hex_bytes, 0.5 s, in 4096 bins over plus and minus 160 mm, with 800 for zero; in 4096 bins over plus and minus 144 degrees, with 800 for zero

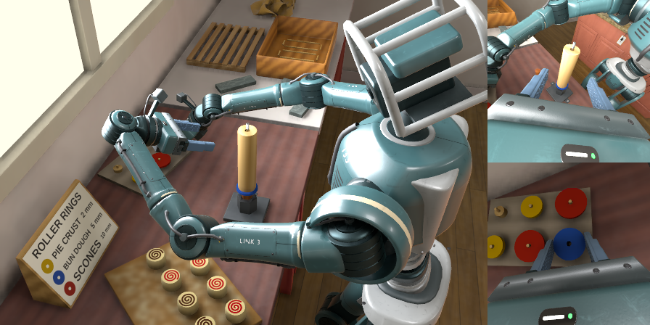R -213 1031 1326, -60 77 23, 36 0 93, 57. L -100 772 1005, 81 43 41, 45 -1 -89, 75. Base. Camera 1917, 0 65 76, 100 0 0

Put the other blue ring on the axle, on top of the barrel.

A4974C387864800785939800800800800800800517800800800
